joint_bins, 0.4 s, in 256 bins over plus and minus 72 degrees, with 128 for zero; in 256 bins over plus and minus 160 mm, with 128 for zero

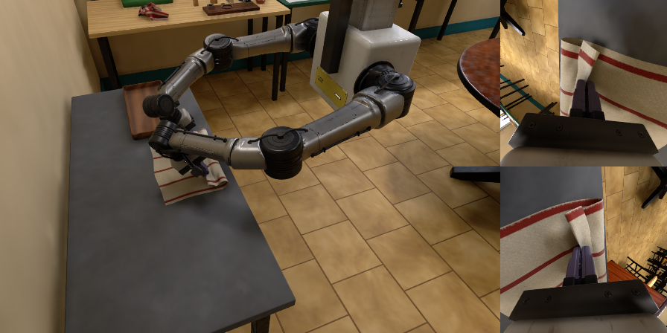R joints 87 8 -100 54 116 -102 -44, 570 -48 45, -53 0 -85, -85 -1 53, 2. L joints 83 18 -91 60 108 -107 -44, 570 120 45, -53 -1 -85, 85 1 -53, 2. Torso joints 265. Camera 671 868 738, -24 -70 -68, -95 32 1

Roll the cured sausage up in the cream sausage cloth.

129 127 128 126 128 127 127 152 129 127 128 127 128 127 128 157 128
